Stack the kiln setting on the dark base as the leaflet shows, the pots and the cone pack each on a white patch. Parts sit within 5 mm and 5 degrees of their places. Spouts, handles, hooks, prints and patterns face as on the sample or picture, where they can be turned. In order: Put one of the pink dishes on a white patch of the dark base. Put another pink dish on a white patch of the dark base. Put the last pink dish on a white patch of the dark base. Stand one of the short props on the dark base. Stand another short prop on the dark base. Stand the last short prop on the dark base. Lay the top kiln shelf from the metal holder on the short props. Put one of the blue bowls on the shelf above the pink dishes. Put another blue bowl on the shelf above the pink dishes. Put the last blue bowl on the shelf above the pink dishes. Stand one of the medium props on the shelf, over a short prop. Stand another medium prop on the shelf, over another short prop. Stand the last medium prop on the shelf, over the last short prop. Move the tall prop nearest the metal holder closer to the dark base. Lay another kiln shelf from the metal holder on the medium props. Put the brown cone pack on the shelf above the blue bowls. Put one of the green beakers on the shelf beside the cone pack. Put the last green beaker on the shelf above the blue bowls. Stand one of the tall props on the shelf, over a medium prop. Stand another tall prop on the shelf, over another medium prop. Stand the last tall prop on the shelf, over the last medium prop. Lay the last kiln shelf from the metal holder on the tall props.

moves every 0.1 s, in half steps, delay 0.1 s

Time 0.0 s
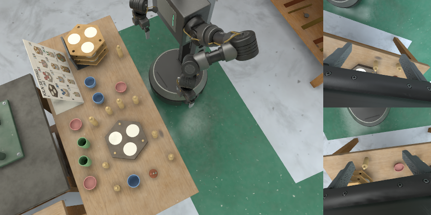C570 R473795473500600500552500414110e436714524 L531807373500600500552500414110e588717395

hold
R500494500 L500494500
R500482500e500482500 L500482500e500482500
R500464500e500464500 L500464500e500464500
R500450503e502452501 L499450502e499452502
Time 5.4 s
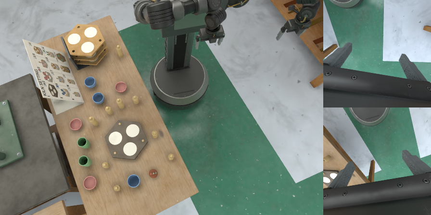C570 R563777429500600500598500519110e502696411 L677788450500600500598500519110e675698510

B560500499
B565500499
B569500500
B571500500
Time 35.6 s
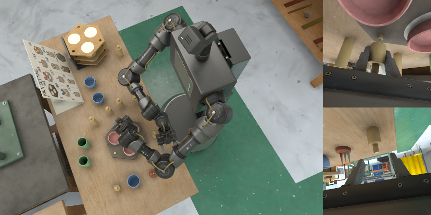C570 R513851304521564426596500528058e455808403 L432856354456579542431500428033e506813283

R502514497 L501510498
R503532490 L504518498
R505550484 L504524498501500503500
R508558479 L501526498
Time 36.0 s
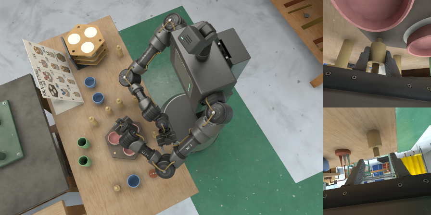C570 R513857302521564426596500528058e458811403 L433860354455579542431500428033e508815283

R508558479e526522492 L500524500
R507546483 L500516500500500500514
R502532489
R503518495500500500460
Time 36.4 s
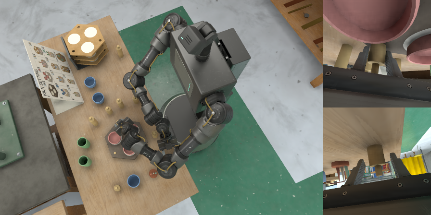C570 R515867298521564426596500528058e462815402 L433863353455578543431500428047e510817283

R501508498500500500460
R500504500500500500460
R500502500500500500460
R500500500500500500463
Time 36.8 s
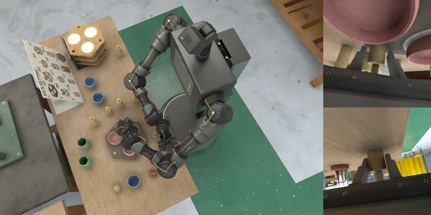C570 R515868298521564426596500528033e463816401 L433863354455579543431499428047e509817283

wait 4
L500482500
L500460500
L500426500500498500500
R502498501 L500406500500496500511
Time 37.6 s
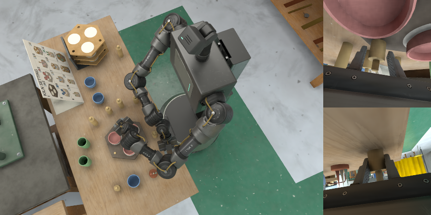C570 R515868298521564426596500528033e463816401 L433858353455578542431499428047e507813282

R500486500 L498388492500492500500e459418478
R496470502 L498386480500488500500e462386462
R480450511500504500500 L501400447499484497500e487376439
R462438522500508500500 L507426418499484497500e520400431
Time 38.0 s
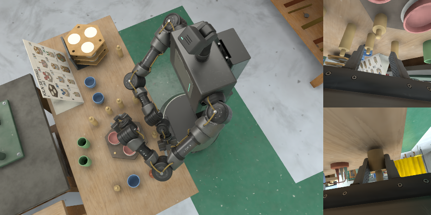C570 R514864298521564426596500528033e460813402 L433836351452578539436499423058e501794275

R436442534500512500500 L510464392501484498500e551444430
R418456545500514500500 L511498383500484500500
R404470553500518500500 L509516378500482500500
R403478554500518500500e446484568 L508522380500482500500
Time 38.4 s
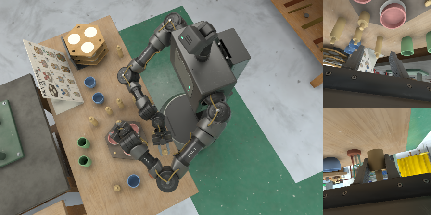C570 R500854306515564425598500519033e450809411 L435830329448579533445500416058e513787261

R400484555500518500500e449484570 L510524381500484500500
R402488556500518500500e453484572 L509524378500484500500
R410498551500516500500 L509524378500484500500
R421508544500512500500 L509524378500482500500
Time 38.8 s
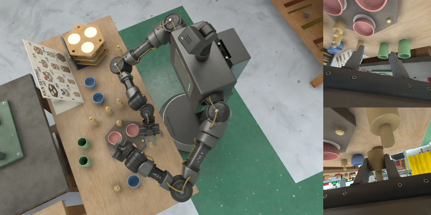C570 R481851317505564424600500506033e440806426 L436835305445579528456500410058e528788253

R448520530 L512524377500482500500
R477526515 L511522379500484500500
R495520504 L511524379500484500500
L511526379500484500500
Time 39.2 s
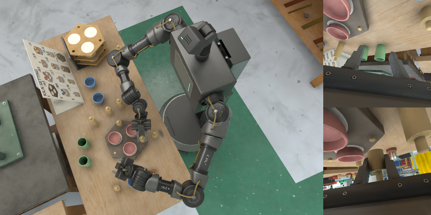C570 R472855322502564424600500503033e439808432 L438840280442579521466501406058e538788249

L508534388498484499500
R500500500 L503542404498488499500
L494546439
L494542471499496502500
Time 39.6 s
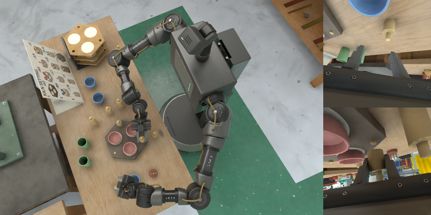C570 R471855322502564423600500503033e439808432 L439847258441579516475500403058e541790248

L494526494
L498508499
hold
hold
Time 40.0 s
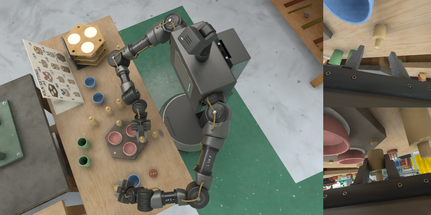C570 R471855322502564423600500503033e439808432 L438852256440579515476500403058e541791249

hold
R502508501 L497510501
R502516501 L494524503
R501524503 L490544506
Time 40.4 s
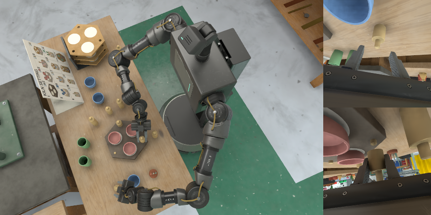C570 R472857322502564424600500503033e440809433 L438854256440579515476500403058e541792250

R499526502 L485556505
R499526502 L484560504
R500522500499502502514e506508501 L485556505
Re503502499 L491540504
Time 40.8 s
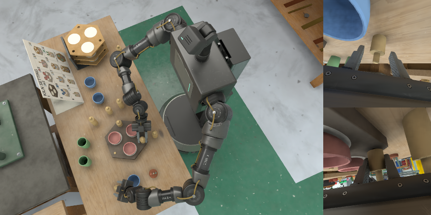C570 R472862322502564423600500502033e441812434 L435865257440579515476500403058e537798253

R500502500500500500500 L495526504500500500460
R502500501 L497512501500500500460
L497506501500500500460
L497500501500500500460
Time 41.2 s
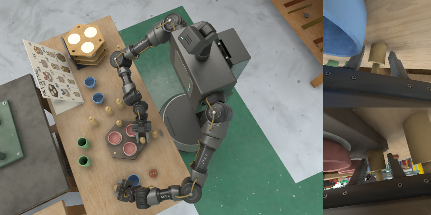C570 R472862322502564423600500502047e441812433 L434869258440579515476500403041e535800254

L500500500500500500460
L500498500
hold
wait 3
R500482500 L501484503
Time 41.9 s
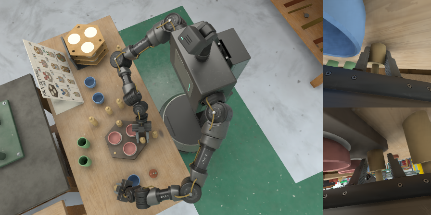C570 R472862322502564423600500502047e441812433 L434869258440579515476500403033e535800254

R500460500 L499468506
R500428500500504500500 L496446523
R501408503499506497489 L494436545
R498394511493516491500e475446492 L492442577
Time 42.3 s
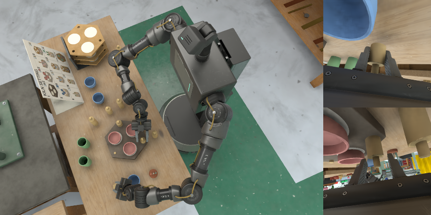C570 R472850322500564423600499500047e438806432 L433860262440579515476500403033e536797253

R497394521490526485500 L489456598
R489406538485530482500 L486472610e471504513
R477420551483530481500 L483480611500500500500e464504518
R466440566483532481500 L484486614
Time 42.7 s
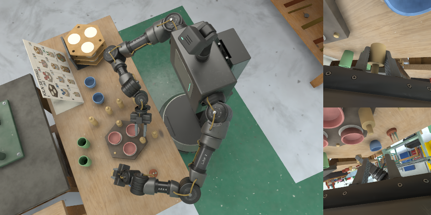C570 R469831329492557418597487482036e433798436 L431853283440579515476500403033e531797255

R456454574482532480500 L484486614
R451472580480530483500 L487496604
R445480586477530484500 L488508591
R441488588476528486500 L492522560
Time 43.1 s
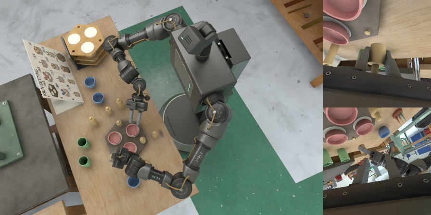C570 R460823345481547414589471464036e433804457 L428853304440579515476500403033e522801261

R438490589475528488500 L496526530
R437492588471528490500 L500520507
R438492586470528492500e596578633
R437492588469526493500e599560623
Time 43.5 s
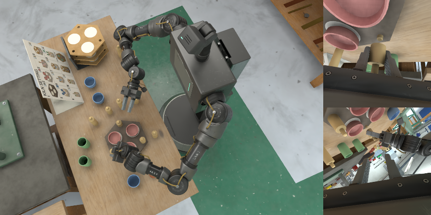C570 R447822363467534412578457455036e448819485 L427856307440579515476500403033e521804263

R436490590466526494500e596542610
R436490590465526496500
R437492588467526497500
R437492588467526497500
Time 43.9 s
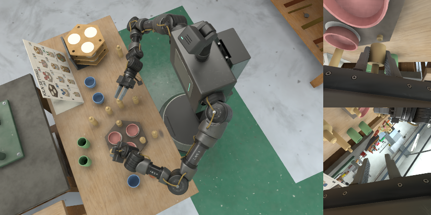C570 R435819381453516413568443453036e464824505 L427856308440579515476500403033e521804263

R441494588466526494500
R446494591466528494500
R451496592468528495500
R456498595470528496500
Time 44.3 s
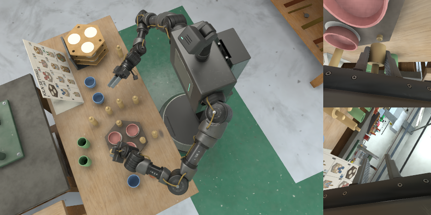C570 R424818399438499421557430456036e476823517 L427856307440579515476500403033e521804263

R461500598470528496500e547494535
R469502600470530496500e546496529
R475502601473530495500e549500527
R486504603474532494500e554506523
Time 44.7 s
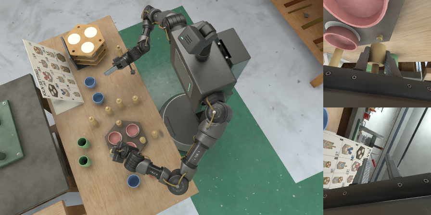C570 R417818419424487436546420462036e486822524 L427856307440579515476500403033e521803263

R496506605475532495500e556506519
R507510606475534495500e558508516
R513510608474534496500
R521512610474534496500
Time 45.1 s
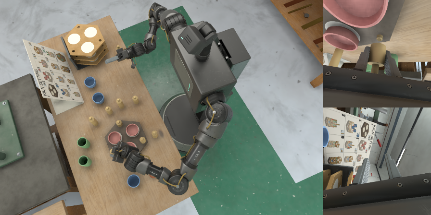C570 R418819441412481457535412467036e497822528 L427856307440579515476500403033e521804263

R528512614475534495500
R532512614475532495500
R532514619474528494500e574488520
R525514619471520490500e576466533
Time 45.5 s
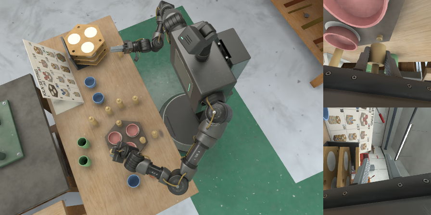C570 R424822464404479480526406477036e510820532 L427856307440579515476500403033e521804263

R517514621470510484500e560434547
R503512609473498479500e522398562
R492512593476488477500
R478512577483482474500
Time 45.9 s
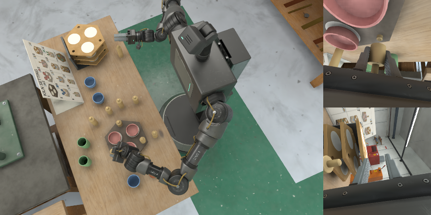C570 R425824486402488483513401495036e515800544 L427856308440579515476500403033e521804263

R469514565490480473500
R461514542497486482500
R460516521498494492500
R473510510
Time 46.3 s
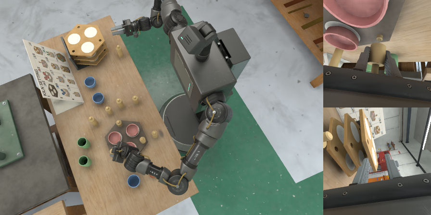C570 R418826495404499473501400500036e498779548 L427856307440579515476500403033e521804263

hold
hold
hold
hold
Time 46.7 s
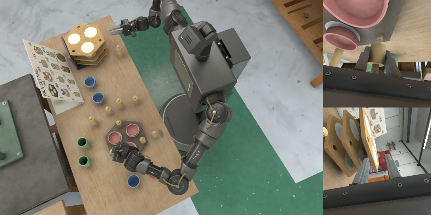C570 R417827496404499473501400500036e498780548 L427856307440579515476500403033e521804263

hold
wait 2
R503502499
hold
hold
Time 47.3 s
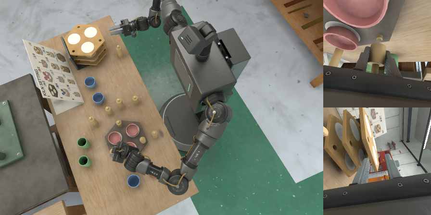C570 R417827495404500473500400500036e499780548 L427856307440579515476500403033e521804263

R500498500
hold
R496502500 L500502500
R486508496 L502510501
R472514493 L502518501
